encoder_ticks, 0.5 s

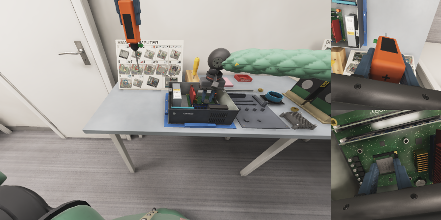R joints 106 45 -101 119 -81 85 -115, 662 -138 33, 0 0 -100, -13 99 0, 29. L joints 145 47 -110 112 131 -97 61, 581 194 373, 0 -1 -100, 1 100 -1, 42. Torso joints 448. Base. Camera 143 13 394, 74 11 -67, 15 -99 0
3251,2561,903,3397,1130,3018,735,29,3699,2579,798,3318,3541,944,2738,42,448,0,0,2048

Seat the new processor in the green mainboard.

3254,2561,907,3396,1136,3021,735,27,3700,2579,798,3318,3542,943,2739,32,448,0,0,2048
